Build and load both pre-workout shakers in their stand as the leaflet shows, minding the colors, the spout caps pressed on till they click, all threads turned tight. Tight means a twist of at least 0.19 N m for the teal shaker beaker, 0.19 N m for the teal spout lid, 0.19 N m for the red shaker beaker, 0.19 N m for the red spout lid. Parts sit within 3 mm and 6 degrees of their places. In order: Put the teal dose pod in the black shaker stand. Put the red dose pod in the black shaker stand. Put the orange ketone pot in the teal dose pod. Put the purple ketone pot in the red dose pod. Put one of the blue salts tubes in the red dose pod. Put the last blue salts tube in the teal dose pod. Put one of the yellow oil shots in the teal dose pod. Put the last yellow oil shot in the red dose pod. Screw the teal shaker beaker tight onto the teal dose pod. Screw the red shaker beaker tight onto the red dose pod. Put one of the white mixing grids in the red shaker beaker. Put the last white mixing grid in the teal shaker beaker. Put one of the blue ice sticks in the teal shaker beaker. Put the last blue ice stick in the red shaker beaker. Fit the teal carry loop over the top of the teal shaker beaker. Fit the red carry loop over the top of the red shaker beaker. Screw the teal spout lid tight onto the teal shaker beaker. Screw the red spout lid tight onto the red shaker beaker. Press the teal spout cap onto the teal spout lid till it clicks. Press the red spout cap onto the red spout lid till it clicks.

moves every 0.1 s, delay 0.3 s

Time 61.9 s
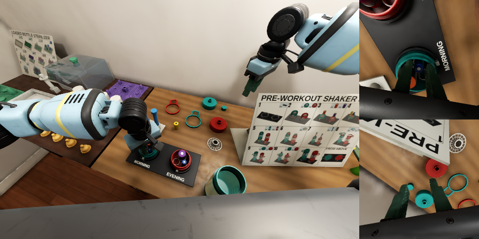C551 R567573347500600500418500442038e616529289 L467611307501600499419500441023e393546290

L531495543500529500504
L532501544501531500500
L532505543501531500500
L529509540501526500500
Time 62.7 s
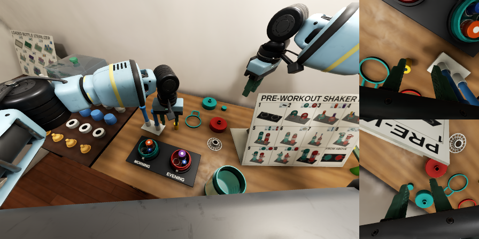C551 R567573347500600500418500442038e616529289 L488604337500600499400500507046e421544301

hold
hold
hold
hold
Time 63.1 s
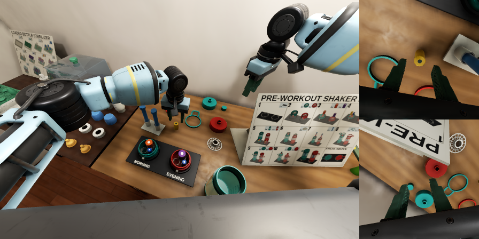C551 R567573347500600500418500442038e616529289 L494608344500600500403500523046e430546302

L499505499
L499511499501500500500
L499515499
L500514500500500500489
L500512500500500500500
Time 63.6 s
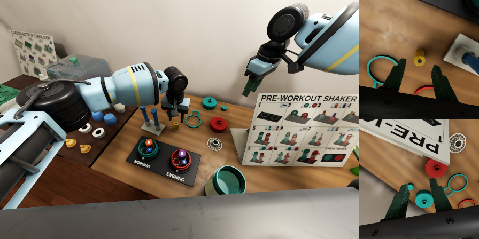C551 R567573347500600500418500442038e616529289 L493609344500600500403500522046e430546302

L500508500
L500504500
hold
hold
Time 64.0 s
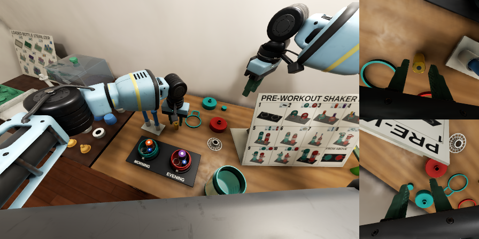C551 R567573347500600500418500442038e616529289 L493615344500600500403500522035e430550302

L500500500500500500481
hold
hold
hold
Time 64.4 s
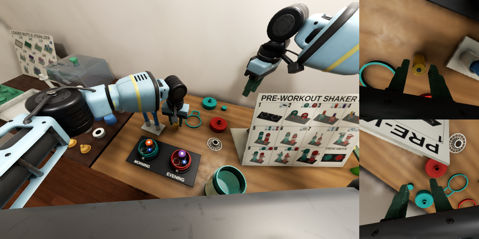C551 R567573347500600500418500442038e616529289 L493616344500600501403500522035e430550302

hold
L500500500500500500492
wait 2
L499491500500501500490
L498481498500504500500
L491473491500510500500
L482471482500516500500e473481498
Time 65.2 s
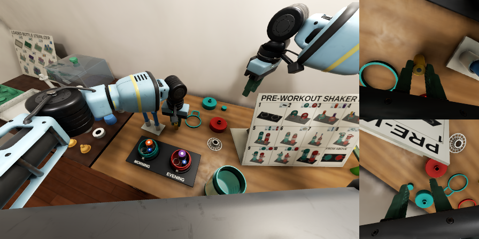C551 R567573347500600500418500442038e616529289 L493616344500600501403500523022e430550302

L474474475499522500500e463481494
L469479470499526500500
L467484467499528500500
L466487467499529501500
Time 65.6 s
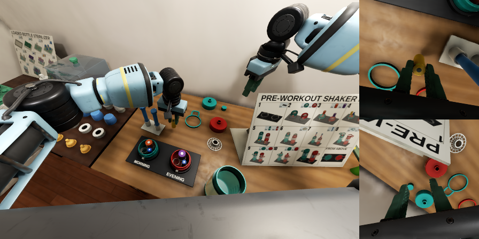C551 R567573347500600500418500442038e616529289 L489606340500600501407500536021e423544301

L466490466499529501500
L466492466499528500500
L469496469499523500500e465495481
L473500474500517500500
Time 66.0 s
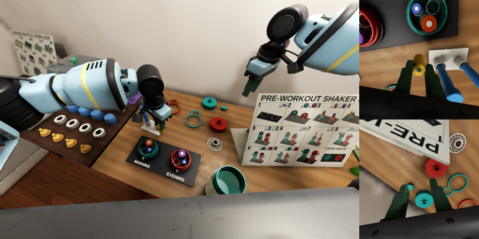C551 R567573348500600500418500442038e616529289 L475598326501600501429500571021e405540297

L481506481500512501500
L489509489499507501500
L496507496499503500500
L499502499
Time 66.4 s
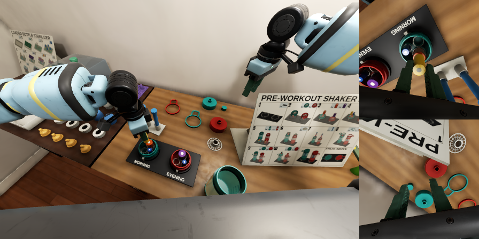C551 R567573347500600500418500442038e616529289 L462596313501600501457499590021e389538288

hold
hold
L499508500
L499516500
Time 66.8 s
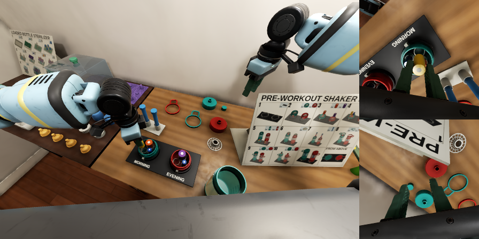C551 R567573347500600500418500442038e616529289 L459599310500600500464500593021e386539286

L499519500
L500518500501500500500
L500514500
L500510499
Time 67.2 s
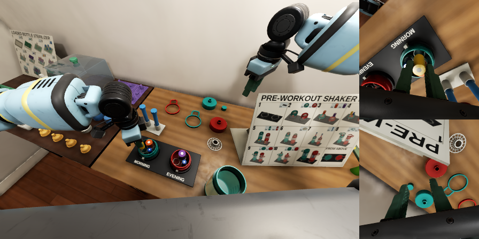C551 R567573347500600500418500442038e616529289 L459602310500600500463500593021e386541286

L500511500
L500513500
L500509500
hold
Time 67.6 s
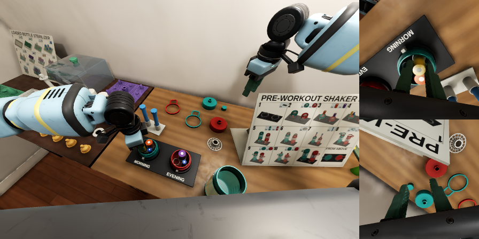C551 R567573347500600500418500442038e616529289 L459608310500600501463499593021e386544286

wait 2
L500500499
L500500499500500500510
L500500499500500500507
L500500500
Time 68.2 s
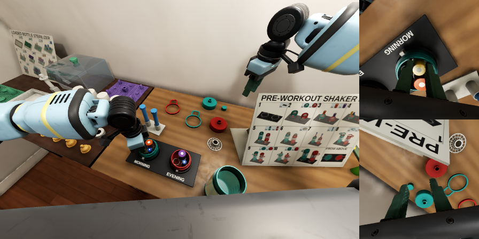C551 R567573347500600500418500442038e616529289 L459612310500600501463499593021e387547286

hold
hold
hold
R510496501500501500500 L500492500
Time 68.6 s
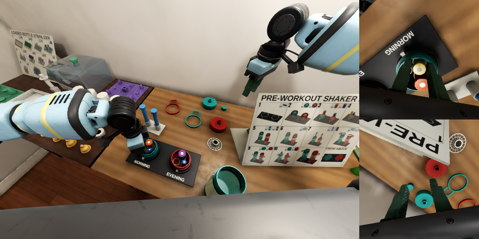C551 R567573347500600500418500442038e616529289 L459612309500600501463499593028e387547286

R521492502500503500504 L498484501e500488500
R534488503500506500500 L490479505
R544487504500509500504 L480479510
R549487504500512500500 L470482516
R551486503500513500500e514495484 L465486518
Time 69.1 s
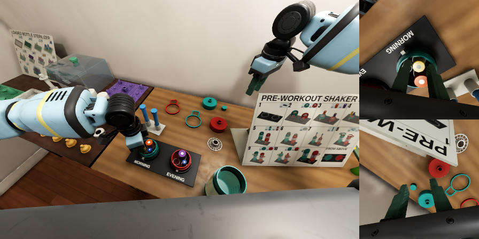C551 R571571348500600500417500444042e617529288 L458609310500600501463499593028e386544286

R551486500500514500500e513493484 L467491517
R552486497500515500500 L473496515499500501500
R552488492500516499500 L481501511
R552488489500517499500 L487505506
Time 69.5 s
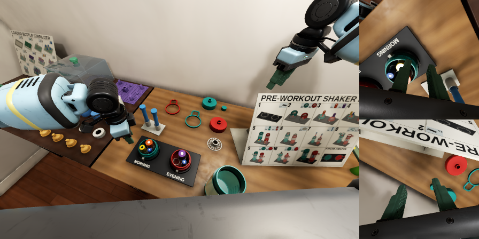C551 R592566349500600500409500458046e623528281 L447601316501600501463499593028e379540280

R550487485500517500500 L493503503
R549488483500518500500 L498501501
R549490482500519499500
R549491481500519499500
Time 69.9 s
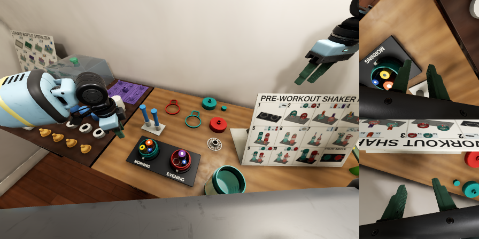C551 R614560347501600500402501481046e629527274 L438601321500600500463500593028e375540277

R547492481500518500500
R547494481500518500500e506497485
R547497480500518499500
R547500479500519499500
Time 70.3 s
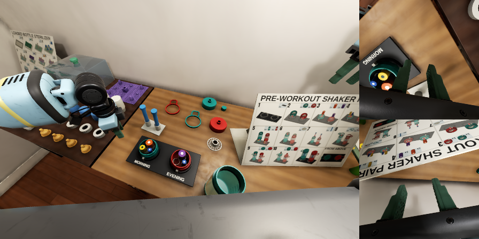C551 R636556339501600500400501510046e634528267 L437601321500600500463500593028e375540277

R546506479500519500500
R546512478499518500500
R543521479499518499500
R538529480500518499500
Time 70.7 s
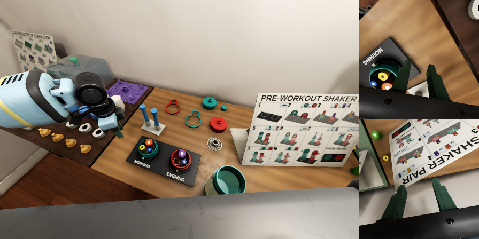C551 R657553330501600500407501537046e637527261 L437601321500600500463500593028e375540276

R531538482500517499500
R524544485500517499500
R517548488500516500500
R511551490501515500500
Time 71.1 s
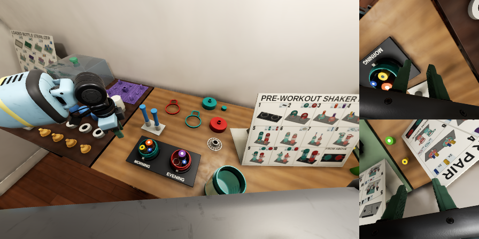C551 R676562320501600499421501561046e639530256 L437601321500600500463500593028e375540276

R506552492501514500500
R504552492500513500500
R502548494500511500500
R500543496500509500500
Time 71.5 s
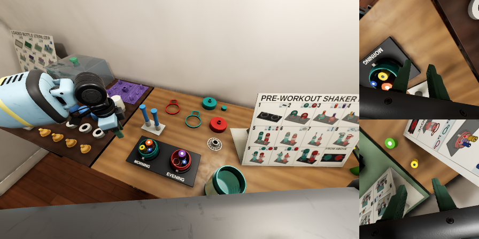C551 R683580315501600499436502577046e642537250 L437601321500600500463500593028e375540276

R499533498500507500500
R499522499501504500500
R500511500501502500500
hold
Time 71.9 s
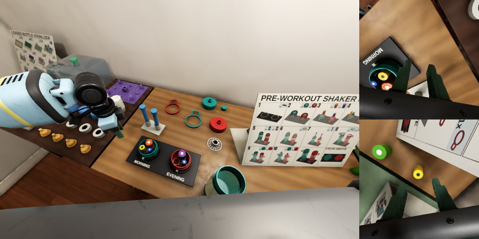C551 R685604311501600499452502588046e643541247 L437601321500600500463500593028e375540276

R500500500
hold
R500501500
R500505499
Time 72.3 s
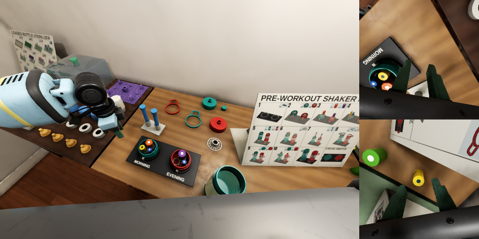C551 R685610311501600499456501590046e643543248 L437601321500600500463500593028e375540276

R500510499
R501514499
R500515500500500499489
R500512500
R500508501
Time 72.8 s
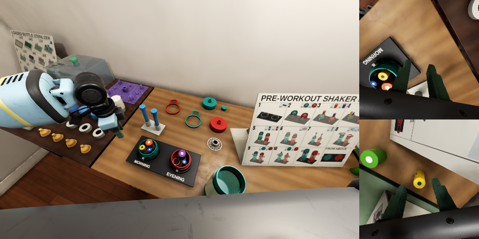C551 R685613311501600499456501590046e643543248 L437601321500600500463500593028e375540276

R500504500
hold
hold
R500500500500500500482
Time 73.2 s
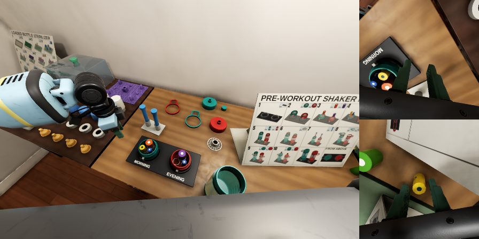C551 R685618311502600499456502590035e642544249 L437601321500600500463500593028e375540276

hold
hold
hold
hold
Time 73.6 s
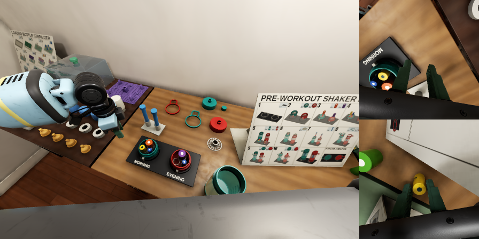C551 R685618310502600499456502590022e642545249 L437601321500600500463500593028e375540276

R500500500500500500492
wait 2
R500489500500500500490
R500476500
R500462500
R500453500
R499447500
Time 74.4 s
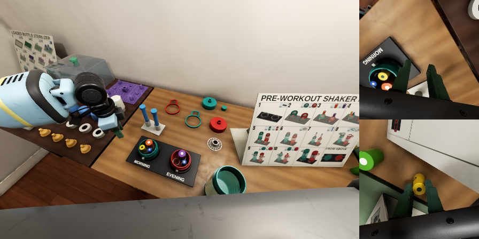C551 R685616310502600499456502590022e642544248 L437601321500600500463500593028e375540276

R498446501500499501500
R495446501
R491447500
R483449499
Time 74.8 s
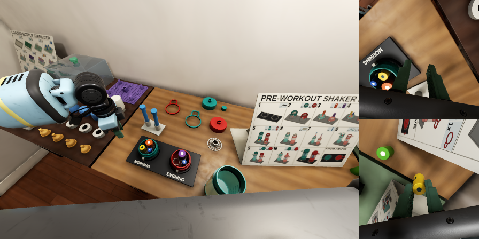C551 R684594311502600500456501590022e643540245 L437601321500600500463500593028e375540276

R475453498
R466460498499499500500
R458470497
R451481496
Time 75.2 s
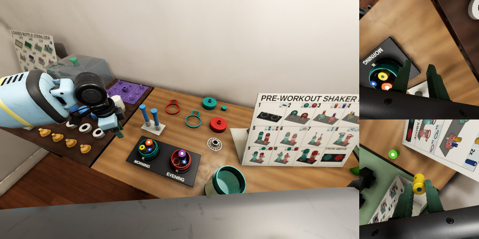C551 R680574311501600500455501589022e643537246 L437601321500600500463500593028e375540276

R446490496
R444499496500499501500
R444505496
R444508496
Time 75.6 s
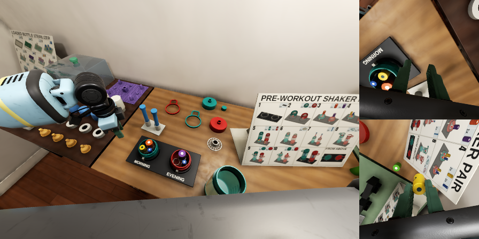C551 R660559310502600500455501589022e644536242 L437601321500600500463500593028e375540276

R445509496
R444510496499499502500
R443510496
R444510495
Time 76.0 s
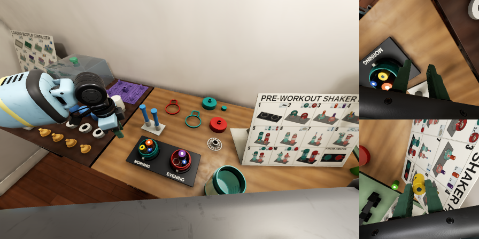C551 R636561308502600500454501589022e645536238 L437601321500600500463500593028e375540276

R445510495500499501500e498497515
R444510496e496495519 Le500499500
R443510496e494495525
R444510496499499501500e493495529
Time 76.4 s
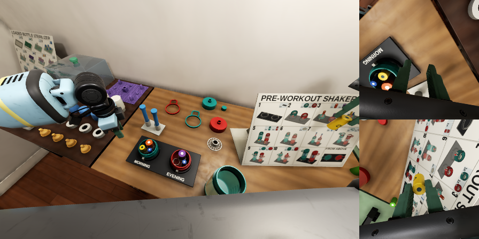C551 R612565306501600500453500588022e644537241 L437601321500600500463500593028e375540276

R445510495
R445509495
R445510495
R445509496500499501500
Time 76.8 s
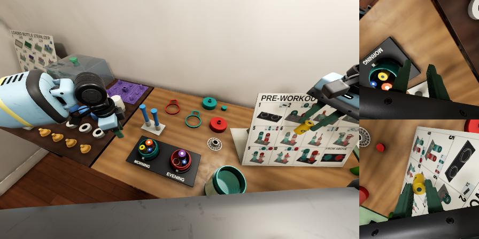C551 R588568304501600500452500588022e642534251 L437601321500600500463500593028e375540276

R445509496e474492542
R445509496
R445509495
R446509495 L500500500
